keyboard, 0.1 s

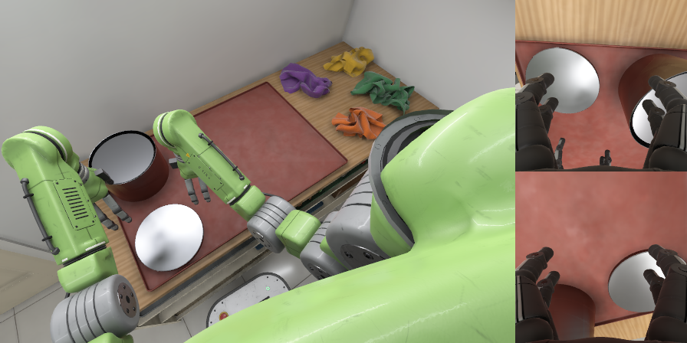R -183 673 353, 0 100 1, 22 1 -97, 120, tips 18 -68 147, 18 68 146, -18 68 146, -18 -68 147. L -399 614 253, -1 100 1, -58 -2 81, 120, tips 18 68 146, 18 -68 147, -18 -69 147, -18 68 147. Base. Head -30 60. Camera 786, 0 87 50, 100 0 0

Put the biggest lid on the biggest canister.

R> d2 f7 s16 q1 x1 L> d4 f7 s23 q1 x1
